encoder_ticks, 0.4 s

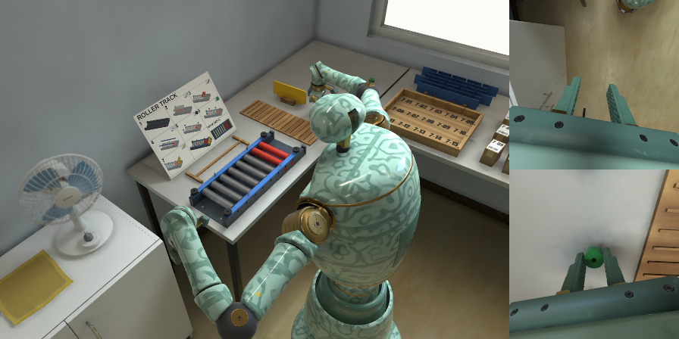R joints 75 69 -62 55 -132 104 123, 493 -634 830, 0 -2 -100, -15 99 -1, 27. L joints 142 95 -113 124 -132 132 -123, 361 439 974, 0 -1 -100, -97 25 -1, 41. Torso joints 237. Base. Camera -208 875 1998, 43 -59 -69, -83 -55 -5
2900,2829,1339,2669,542,3228,3444,27,3658,3129,758,3454,549,3544,654,41,237,0,0,2048

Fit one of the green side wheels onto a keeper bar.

3004,2856,1313,2814,468,3383,3449,0,3658,3128,757,3453,550,3543,654,41,237,0,0,2048
